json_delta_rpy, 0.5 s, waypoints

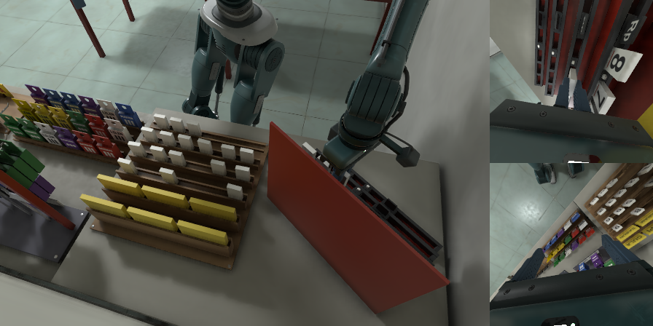R 416 25 374, 0 0 -100, 0 100 0, 110. L 209 646 164, -1 0 -100, 100 -6 -1, 10. Base. Camera 548 776 695, -33 -44 -84, -76 65 -4

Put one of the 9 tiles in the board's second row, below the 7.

{"right": {"position": {"x": 0.1, "y": 0.1, "z": 0.0}}, "left": {"position": {"x": 0.2, "y": 0.9, "z": -13.3}, "rotation": {"roll": 0.1, "pitch": 0.1, "yaw": 0.1}, "grip": 0.00}, "base": {"forward": 0.0, "left": -0.1, "turn_left": 0.0}}
